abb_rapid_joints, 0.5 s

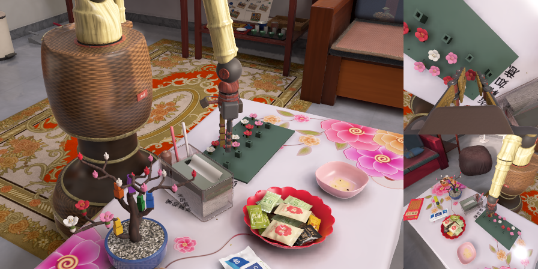R joints -2 38 42 86 1 14 -37, 537 23 65, -1 0 -100, 62 -78 -1, 27. Torso joints 68. Base. Camera 1082 -1112 855, -42 75 -51, 87 49 -1
MoveAbsJ [-2.4,37.9,42.2,85.9,1.1,14.0,-37.0], vmax, fine, tool0;
g_MoveTo 26.6;
Set_torso [67.6];
Set_base [0.0,0.0,0.0];

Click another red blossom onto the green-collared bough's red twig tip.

MoveAbsJ [6.7,26.7,40.5,93.5,0.6,19.7,-45.5], vmax, fine, tool0;
g_MoveTo 22.4;
Set_base [-0.1,0.1,0.0];
